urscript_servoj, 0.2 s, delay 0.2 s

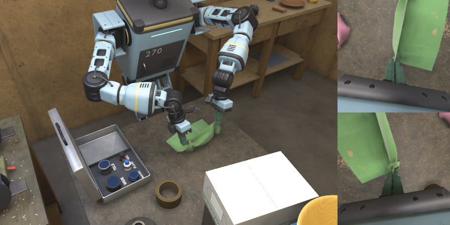R joints 102 36 -89 91 76 -72 -35, 573 -165 81, 19 13 -97, 98 0 19, 2. L joints 130 8 -128 82 -73 48 -24, 566 22 103, 18 -13 -98, -98 -1 -18, 2. Torso joints 438. Base. Camera 1238 -627 930, -66 39 -65, 51 86 0
servoj([1.7813, 0.6359, -1.5595, 1.5911, 1.3259, -1.2543, -0.6067]) # right
rq_move(251) # right
servoj([2.2649, 0.1436, -2.2263, 1.4393, -1.2710, 0.8370, -0.4231]) # left
rq_move(251) # left
set_torso([0.438])
set_base([0.000, 0.000, 0.0000])

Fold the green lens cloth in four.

servoj([1.7565, 0.7124, -1.5889, 1.7882, 1.1447, -1.1926, -0.4490]) # right
rq_move(248) # right
servoj([2.2827, 0.1987, -2.2165, 1.6935, -1.6331, 0.7951, -0.0666]) # left
rq_move(248) # left
set_base([0.000, 0.000, -0.0001])
